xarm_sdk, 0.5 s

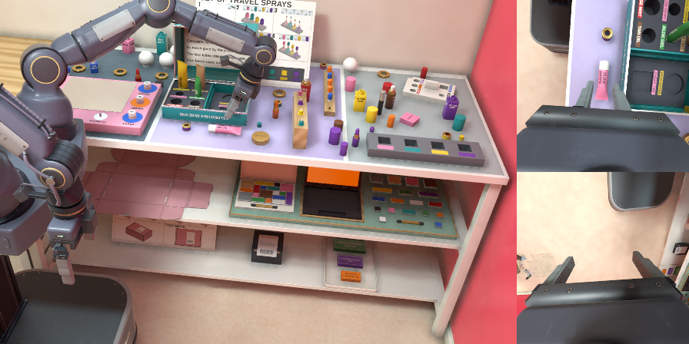R 310 -309 928, 0 0 -100, 0 100 0, 110. L 524 391 864, -42 0 -91, 1 100 0, 35. Base. Camera 693 -1064 1749, -4 79 -61, 100 8 5
right.set_servo_cartesian([310.3, -309.4, 927.8, -179.9, -0.1, -180.0])
right.set_gripper_position(850)
left.set_servo_cartesian([524.4, 390.8, 864.2, -179.7, -24.9, 179.5])
left.set_gripper_position(269)
base.move(0.0, 0.0, 0.0)

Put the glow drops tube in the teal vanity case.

right.set_servo_cartesian([310.4, -309.4, 927.7, -180.0, -0.1, -180.0])
left.set_servo_cartesian([520.1, 391.8, 845.4, -180.3, -25.2, 179.7])
base.move(0.1, 0.0, 0.0)
